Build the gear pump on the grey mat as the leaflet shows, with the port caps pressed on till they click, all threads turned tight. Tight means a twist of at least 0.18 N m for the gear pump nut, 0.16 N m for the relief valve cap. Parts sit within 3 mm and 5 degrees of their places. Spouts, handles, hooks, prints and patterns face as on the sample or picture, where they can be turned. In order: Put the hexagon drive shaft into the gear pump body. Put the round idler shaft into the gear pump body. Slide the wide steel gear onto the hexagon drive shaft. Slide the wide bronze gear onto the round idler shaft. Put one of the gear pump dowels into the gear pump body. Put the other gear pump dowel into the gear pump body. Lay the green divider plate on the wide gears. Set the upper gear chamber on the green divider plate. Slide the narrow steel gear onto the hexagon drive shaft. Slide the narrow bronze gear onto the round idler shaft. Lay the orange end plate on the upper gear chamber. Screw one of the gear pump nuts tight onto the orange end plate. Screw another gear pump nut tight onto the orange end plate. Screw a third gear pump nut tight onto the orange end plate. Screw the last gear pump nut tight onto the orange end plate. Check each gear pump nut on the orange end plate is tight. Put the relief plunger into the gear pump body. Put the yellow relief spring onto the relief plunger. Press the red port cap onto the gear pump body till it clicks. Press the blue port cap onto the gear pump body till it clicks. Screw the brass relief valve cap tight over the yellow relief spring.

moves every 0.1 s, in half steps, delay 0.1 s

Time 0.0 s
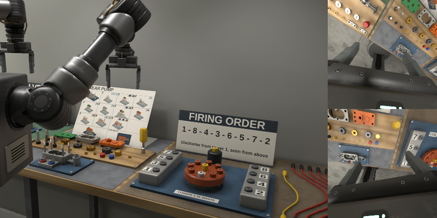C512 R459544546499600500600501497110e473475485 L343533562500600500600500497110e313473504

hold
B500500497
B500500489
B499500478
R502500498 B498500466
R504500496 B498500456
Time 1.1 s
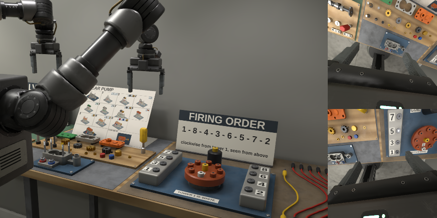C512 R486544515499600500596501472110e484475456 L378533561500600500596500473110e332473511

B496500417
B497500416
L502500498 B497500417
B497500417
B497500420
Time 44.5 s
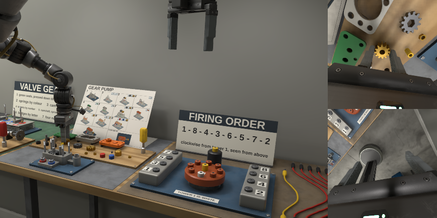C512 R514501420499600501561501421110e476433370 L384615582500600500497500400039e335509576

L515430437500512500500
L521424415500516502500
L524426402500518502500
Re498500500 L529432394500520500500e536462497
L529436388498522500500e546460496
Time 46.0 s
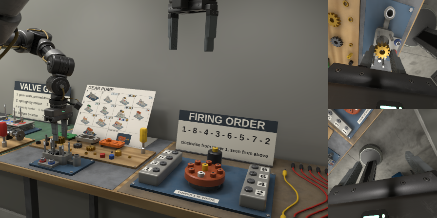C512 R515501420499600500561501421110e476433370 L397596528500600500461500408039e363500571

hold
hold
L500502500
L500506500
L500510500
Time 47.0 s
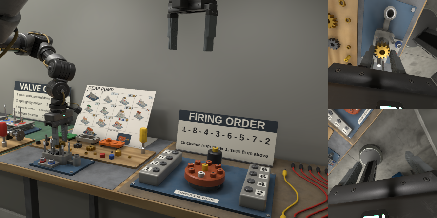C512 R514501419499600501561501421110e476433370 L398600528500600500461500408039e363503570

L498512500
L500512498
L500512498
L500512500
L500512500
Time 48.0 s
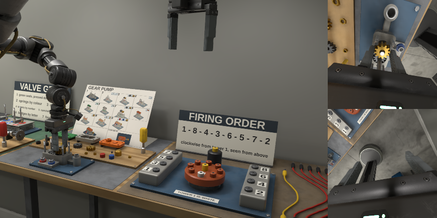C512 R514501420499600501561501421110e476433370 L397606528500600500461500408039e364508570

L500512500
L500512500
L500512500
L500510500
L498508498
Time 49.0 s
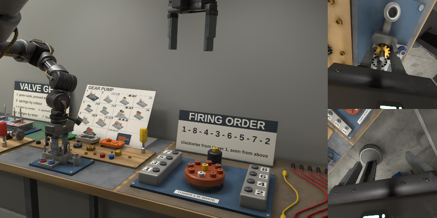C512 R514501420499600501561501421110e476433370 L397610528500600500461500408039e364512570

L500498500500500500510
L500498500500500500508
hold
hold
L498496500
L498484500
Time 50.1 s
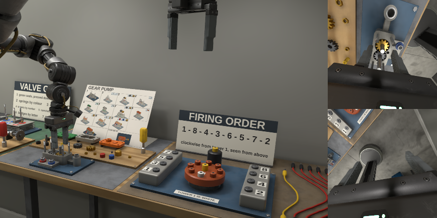C512 R514501420499600500561501421110e476433370 L397601528500600500460500408046e363504570

L466456547500522500500
L453470564500532500500
L444484576500538500500
L441494580500542500500e398486516
L441504582500542502500e403498510
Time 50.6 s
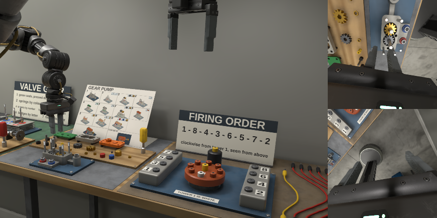C512 R514501420499600501561501421110e476433370 L390591539501600500444500417026e347497575

L443510580500542502500e407500507
L443516580500542500500
L443520580502542500500
L441526580502540500500
L444530576502538500500
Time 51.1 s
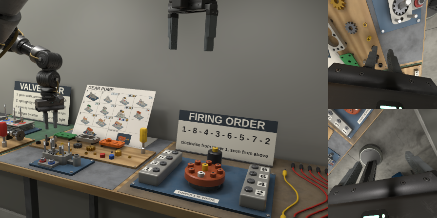C512 R514501419499600501561501421110e476433370 L376593558500600499419500441026e325497576

L450532568500536500500
L460530555500530500500
L473528538500520500500
L484522523502512500500
L493514511
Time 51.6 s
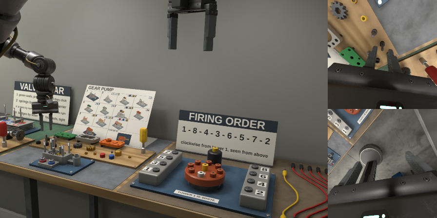C512 R514501420499600501561501421110e476433370 L366600572500600499407500462026e313501575

hold
hold
hold
L500504498500506500500
L500510498500512500500
L500526498500514500500e512504503
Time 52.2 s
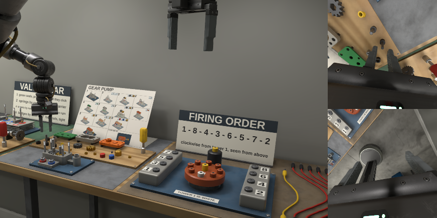C512 R514501419499600501561501421110e476433370 L364602574500600500406500467026e313502575

L500538500500512500500
L500540500500508500500
L500530500
L500518500
hold
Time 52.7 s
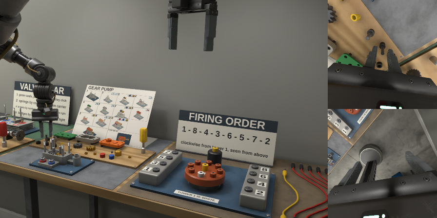C512 R514501420499600500561501421110e476433370 L365609574499600500403499475026e316504575

hold
L498498500500500498474
hold
L500500500
hold
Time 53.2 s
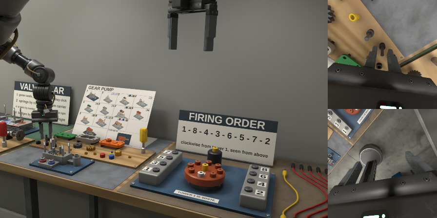C512 R514501419499600501561501421110e476433370 L364611574500600500403500475019e315504575

hold
hold
hold
hold
L500486500
L500470498
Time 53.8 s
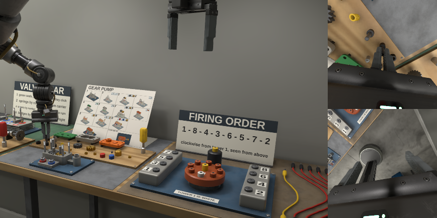C512 R514501419499600501561501421110e476433370 L364610574500600500403500475007e315505575

L505448488500504500500
L510436475500512500500
L522428452500524500500
L529428432500532502500
L539436419500538502500e548466506
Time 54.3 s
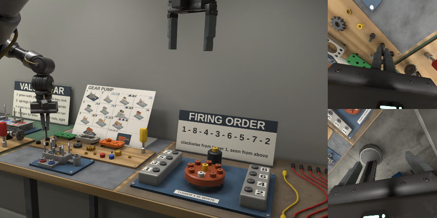C512 R514501420499600500561501421110e476433370 L367597568501600500401501484007e313500575

L539448413498540502500e558466507
L539462413498542500500
L537470413498542500500
L537484415500542500500
L537496419500538500500
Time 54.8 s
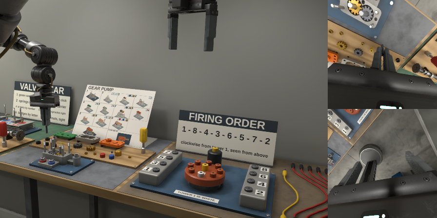C512 R514501419499600501561501421110e476433370 L376587548500600500402500517007e326493576

L532514430500532500500
L525530444498526500500
L515550465498516500500e553530494
L507560483500508500500e534540497
L502556496e518538499
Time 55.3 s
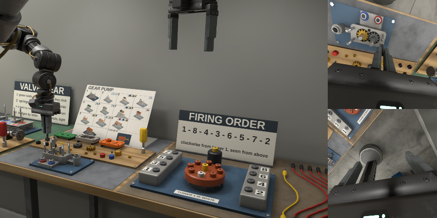C512 R515501419499600501561501421110e476433370 L382593535500600500408500538007e345496575

L498542498
L498522500
hold
hold
L500500500
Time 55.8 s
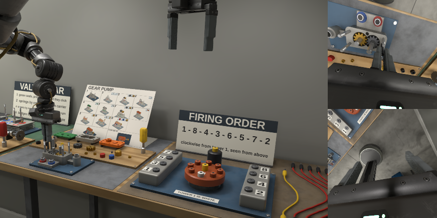C512 R514501420499600500561501421110e476433370 L382600535500600500408500539007e347502575

hold
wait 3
L500502500
L498506498
L498508498
L500510500
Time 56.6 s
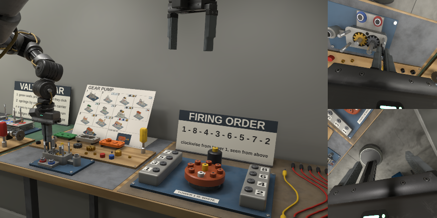C512 R514501419499600501561501421110e476433370 L382601535500600500408500539007e347503575

L500510500
L500510500
hold
hold
hold
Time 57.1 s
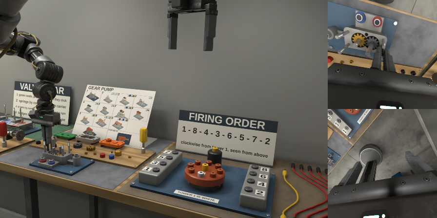C512 R514501419499600501561501421110e476433370 L382602535500600501408500539007e347504575

L500510500
L500514500
L500516500
L500518500
L500520500498500500500
L500522500
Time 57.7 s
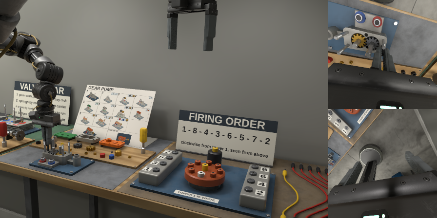C512 R514501419499600501561501421110e476433370 L382603535500600501408500539007e347505575

L500524500
L500524500
L500526500
L500526500
L500526500
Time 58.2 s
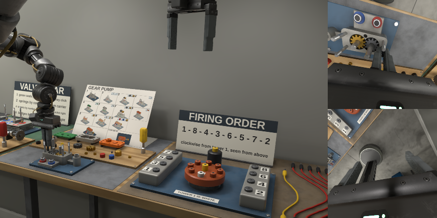C512 R514501419499600501561501421110e476433370 L382605534500600500408500539007e347506575

L500524500
L500524500
L500526500
L500526500
L500526500
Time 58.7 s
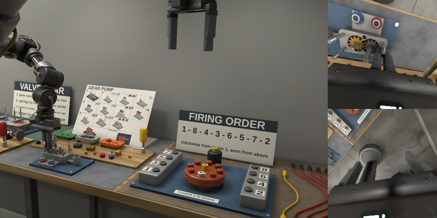C512 R514501419499600501561501421110e476433370 L382608534500600500408500539007e347508575

hold
hold
L500510500
L500504500
L500502500
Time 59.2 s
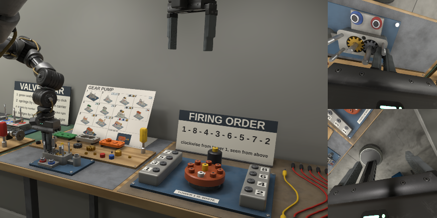C512 R514501419499600501561501421110e476433370 L382609534500600500408500539007e347509574

L500502500500500500510
L500502500500500500509
hold
hold
hold
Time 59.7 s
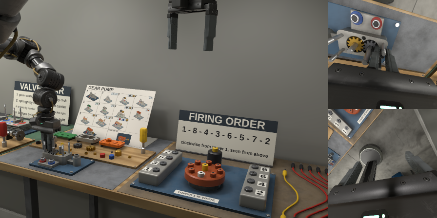C512 R514501419499600501561501421110e476433370 L382609534500600500408500539016e347509574

hold
L500500500
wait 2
L500492500
L500484500
L500480498
L500482498
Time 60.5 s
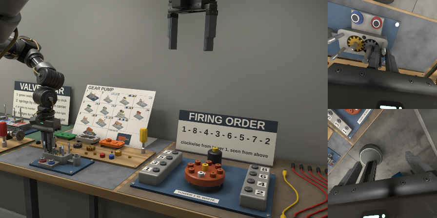C512 R514501420499600501561501421110e476433370 L382609535500600500408500539016e347508575

L500488498
hold
hold
L500500500500500500484
hold
L500500500
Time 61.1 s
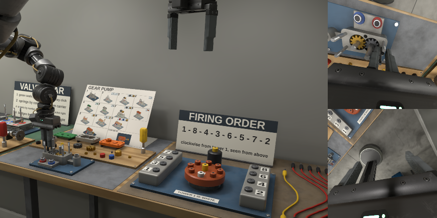C512 R514501420499600501561501421110e476433370 L382606534500600500408500539016e347507575

hold
hold
R500500500
hold
hold
hold
L502500502
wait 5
L502500504
hold
hold
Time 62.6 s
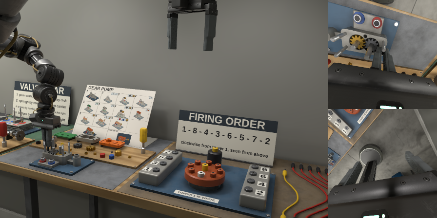C512 R514501419499600501561501421110e476433370 L382606534499600500408499539007e347507575

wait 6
L500500500500500500500
hold
hold
hold
L500500500500500500510
L500500500500500500509
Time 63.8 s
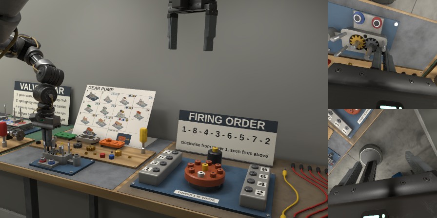C512 R514501420499600501561501421110e476433370 L382606534499600499408499539007e347507575

hold
hold
L500496502
L500482504
L502466504500500498500
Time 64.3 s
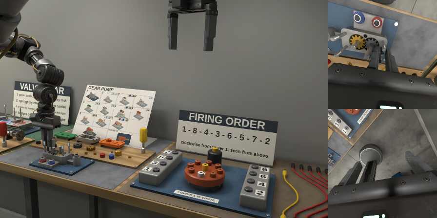C512 R514501420499600501561501421110e476433370 L382605535499600499408499539016e347507575

L500454504
L499452508500500500510
L494460526
L490474549
L486488579
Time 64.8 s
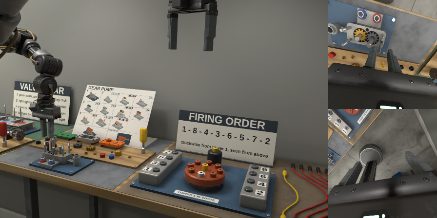C512 R514501419499600501561501421110e476433370 L382596537500600500408500539026e344500575

L482502599
L479512611e428498502
L477520607e442504499
L483526593e458506499
L486528571e476510500
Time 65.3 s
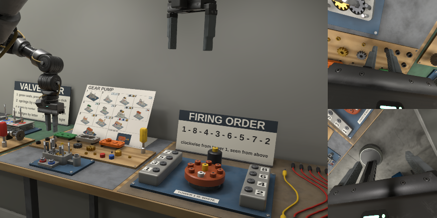C512 R514501420499600501561501421110e476433370 L378597559500600499408500539026e327499576

L492526548
L496520528
L497512512
hold
hold
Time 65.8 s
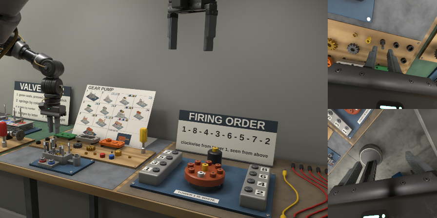C512 R514501420499600501561501421110e476433370 L376602570499600499408500539026e324501576

hold
hold
L500512500
L500522498
L500534498
L500538498
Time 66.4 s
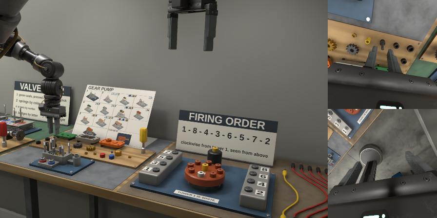C512 R514501419499600501561501421110e476433370 L375604570499600500408500539026e325502576

L498534500
L500524500
L500512500
hold
hold
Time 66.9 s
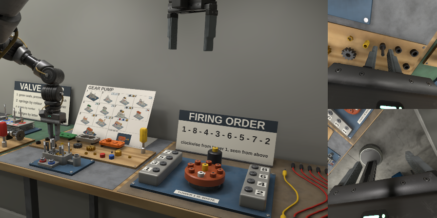C512 R514501420499600501561501421110e476433370 L375611569499600499408500539026e327506576

L500500500500500500474
hold
hold
hold
hold
hold
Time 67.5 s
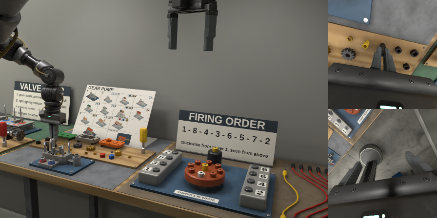C512 R514501420499600501561501421110e476433370 L375611569499600499408500539007e327506576

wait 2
L500484500
L500470498
L505456488
L510448473
L518436449
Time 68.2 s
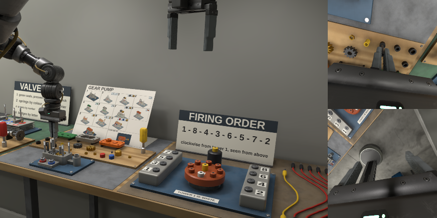C512 R514501420499600500561501421110e476433370 L375608569499600500408500539006e325504576

L526426430e524458502
L531424414e546454500
L534428406500500500500
L534438400
L534450396
